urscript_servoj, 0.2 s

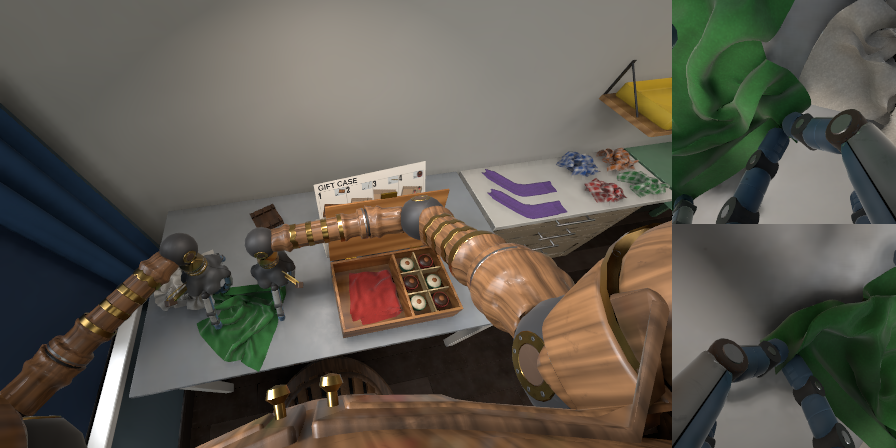R joints 15 53 -103 97 52 -84 -2, 484 114 53, 0 0 -100, 1 100 0, 0, tips 0 -9 179, 117 0 176, 0 10 179, -117 0 176. L joints 82 50 -114 118 44 -91 -47, 489 307 78, 1 0 -100, 1 100 0, 0, tips 0 12 179, 115 0 177, 0 -7 179, -115 0 177. Torso joints 503. Base. Camera 106 -11 936, 55 -11 -83, -19 -98 0
servoj([0.2663, 0.9308, -1.7939, 1.6888, 0.8989, -1.4586, -0.0273]) # right
rq_move(255) # right
set_thumb([0.000, -0.009, 0.179]) # right
set_index([0.117, 0.000, 0.176]) # right
set_middle([0.000, 0.010, 0.179]) # right
set_ring([-0.117, 0.000, 0.176]) # right
servoj([1.4363, 0.8789, -1.9820, 2.0510, 0.7743, -1.5894, -0.8255]) # left
rq_move(255) # left
set_thumb([0.000, 0.012, 0.179]) # left
set_index([0.115, 0.000, 0.177]) # left
set_middle([0.000, -0.007, 0.179]) # left
set_ring([-0.115, 0.000, 0.177]) # left
set_torso([0.503])
set_base([0.000, 0.000, 0.0000])

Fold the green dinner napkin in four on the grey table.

servoj([0.2834, 0.9439, -1.7853, 1.7327, 0.9126, -1.4922, -0.0166]) # right
set_thumb([0.000, 0.008, 0.169]) # right
set_index([0.116, 0.000, 0.177]) # right
set_middle([0.000, -0.013, 0.164]) # right
set_ring([-0.116, 0.000, 0.176]) # right
servoj([1.4319, 0.8842, -1.9703, 2.0838, 0.7863, -1.6188, -0.8056]) # left
rq_move(254) # left
set_thumb([0.000, -0.004, 0.170]) # left
set_middle([0.000, 0.016, 0.163]) # left
set_base([0.000, 0.000, 0.0004])
